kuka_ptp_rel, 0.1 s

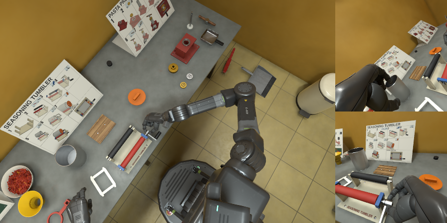R joints 40 59 -60 119 45 -35 75, 437 -124 97, -1 66 -75, 100 2 0, 4, tips 10 33 123, 17 58 124, 6 45 63, -10 43 56, -22 42 51. L joints 47 85 -50 126 72 -24 14, 450 255 241, 38 -26 -89, -74 50 -46, 25, tips 15 -19 124, 15 -75 125, 6 -44 74, -10 -40 66, -21 -39 60. Torso joints 281. Base. Camera 213 4 1225, 17 -23 -96, -82 -58 -1

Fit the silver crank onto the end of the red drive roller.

R: PTP_REL {A1 0.09, A2 0.37, A3 -0.01, A4 0.00, A5 0.50, A6 0.24, A7 -0.32}
R: GRIP(0.0)
R: SET_index({index_x 0.2, index_y 0.9, index_z 1.0})
L: GRIP(25.3)
